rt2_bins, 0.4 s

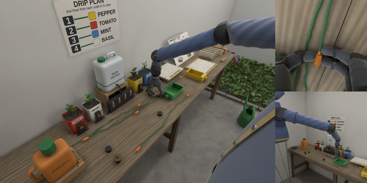R 832 -447 752, 0 0 -100, 94 35 0, 11, tips 0 -24 158, 15 9 160, -15 10 160. Base. Camera 165 292 1566, 61 -51 -61, -65 -76 -2

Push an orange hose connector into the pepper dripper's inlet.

0 128 128 128 128 128 128 250 128 134 127 128 125 127 128 127 127 128 128 128
